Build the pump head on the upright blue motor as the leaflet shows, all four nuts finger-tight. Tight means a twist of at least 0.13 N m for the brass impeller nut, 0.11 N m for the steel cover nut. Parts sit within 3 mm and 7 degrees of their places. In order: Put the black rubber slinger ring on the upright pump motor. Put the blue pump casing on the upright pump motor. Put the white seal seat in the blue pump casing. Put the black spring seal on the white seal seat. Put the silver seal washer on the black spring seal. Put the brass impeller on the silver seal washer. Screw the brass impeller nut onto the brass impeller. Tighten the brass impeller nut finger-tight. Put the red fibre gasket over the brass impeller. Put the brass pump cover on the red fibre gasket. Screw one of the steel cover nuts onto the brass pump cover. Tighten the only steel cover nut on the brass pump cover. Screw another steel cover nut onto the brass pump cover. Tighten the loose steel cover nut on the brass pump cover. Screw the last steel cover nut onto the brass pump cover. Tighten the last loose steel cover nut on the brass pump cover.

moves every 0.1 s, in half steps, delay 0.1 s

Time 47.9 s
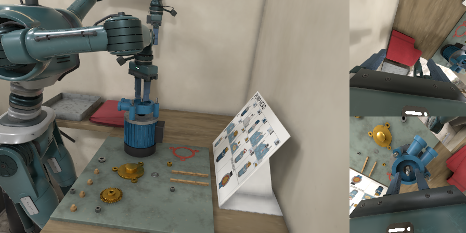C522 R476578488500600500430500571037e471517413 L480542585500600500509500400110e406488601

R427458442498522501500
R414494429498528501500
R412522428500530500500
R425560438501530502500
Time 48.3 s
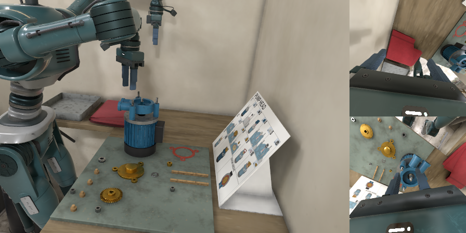C522 R463568477500600500439501580040e467509403 L480542585500600500509500400110e406488601

R441588454501530502500
R455608466498528501500
R467612475498526501500e510552497
R472616478500526500500
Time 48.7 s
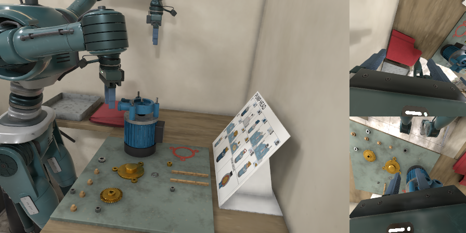C522 R450585467500600500458500591040e466517395 L480542585500600500509500400110e406488601

R474616482500524500500
R481606487500516500500
R489592491500508500500
R494570495e504540505
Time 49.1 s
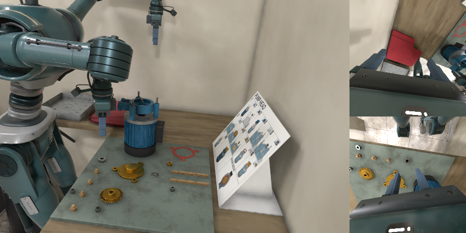C522 R445609463500600500473500596040e468531396 L480542585500600500509500400110e406488601

R498550497
R500532500
R500522500
R500514500
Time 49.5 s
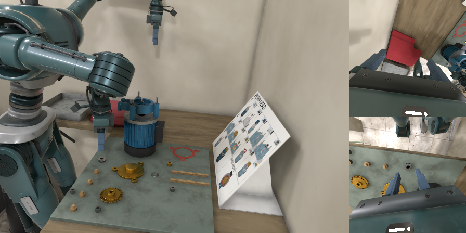C522 R444621463500600500474500597040e468538397 L480542585500600500509500400110e406488601

R500510500
hold
hold
hold
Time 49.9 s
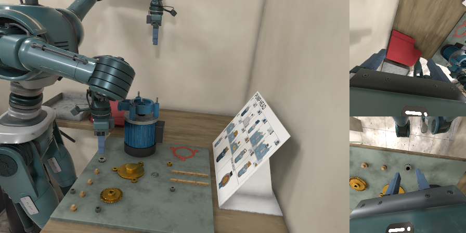C522 R444623463500600500474500597040e468540397 L480542585500600500509500400110e406488601

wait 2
R502514499
R503530500
R501540502
R501540502
R500532500
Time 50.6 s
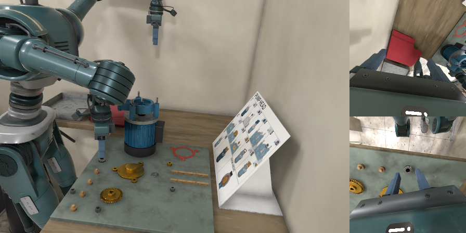C522 R445628463500600500474500597040e468543398 L480542585500600500509500400110e406488601

R500520500
R500510500
hold
R500500500
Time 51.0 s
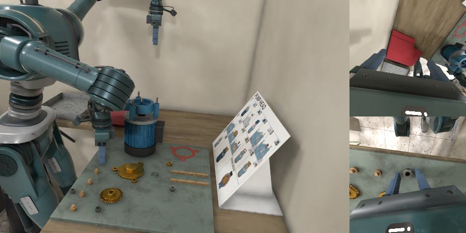C522 R445633463500600500474500597040e468546399 L480542585500600500509500400110e406488601

hold
R500500500502500499474
hold
hold
hold
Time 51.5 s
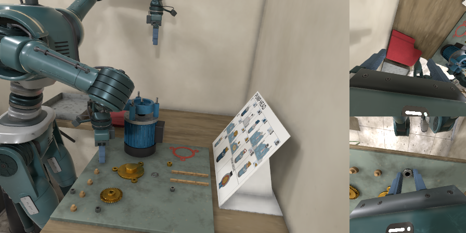C522 R445633463500600500474500597025e467547398 L480542585500600500509500400110e406488601

hold
hold
R500480500e504482502
R500458500
R501430502
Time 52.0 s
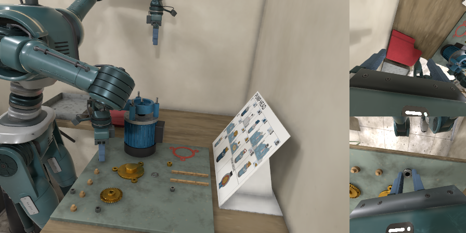C522 R445630463500600501474500597024e468545398 L480542585500600500509500400110e406488601

R500408500
R500392500e499428486
R500382500e494420485
R501378502e489418485
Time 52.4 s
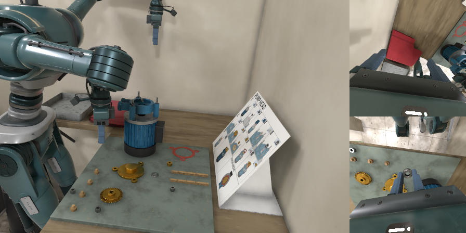C522 R445610463501600501474499597024e468534395 L480541585500600500509500400110e406488601

R502380503498502501500e485422483
R511382509e484430492
R523386518e485434496
R547406537
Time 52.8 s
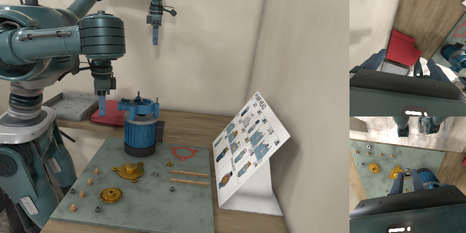C522 R446585464501600500475500597024e465517393 L480542585500600500509500400110e406488601

R569430556
R586460571
R593484573
R584498567502500499500
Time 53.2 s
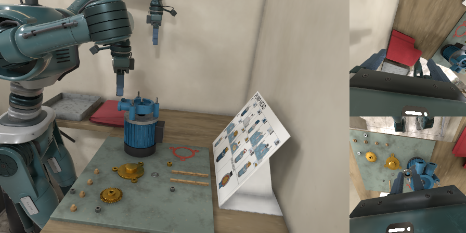C522 R461572476499600500475500597024e466510400 L480542585500600500509500400110e406488601

R571502557
R555506541
R538508529
R522512516
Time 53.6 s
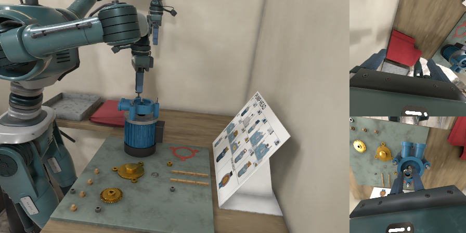C522 R474572486500600500475500597024e470512411 L480542585500600500509500400110e406488601

R510514507
R503512500
R500510500
hold
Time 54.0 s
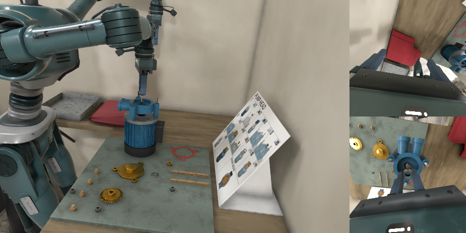C522 R476575488500600500475500597024e471513413 L480542585500600500509500400110e406488601

hold
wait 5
R500510500
R502522499
R500528500
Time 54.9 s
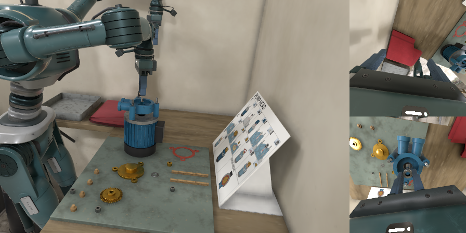C522 R476576488500600500475500597024e471514413 L480542585500600500509500400110e406488601

R501526502502498499500
R500522500500494500500
R500518500500486500500
R500516500500458500500e501506502
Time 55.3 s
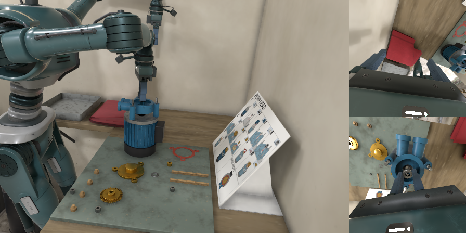C522 R476581488500600501473499596024e472517413 L480542585500600500509500400110e406488601

R500520500500428500500e502510503
R498524501500406500500
R498526501501396502500
R498522501501394502500
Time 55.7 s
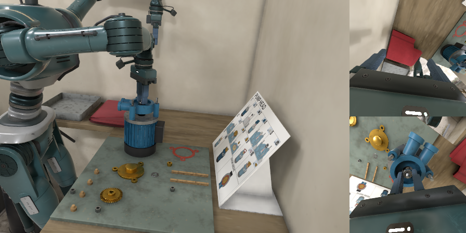C522 R477584488500600501434500575024e472519414 L480541585500600500509500400110e406488601

R498514501500394503500
R498508501498392501500
R498506501500392503500
R497506500500392503500e500506497
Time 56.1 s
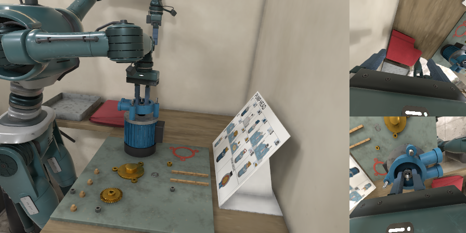C522 R476586488500600500400500509024e473522414 L480542585500600500509500400110e406488601

R497506500501394502500
R497504500500410503500
R497502500500428503500
R498500501500446503500
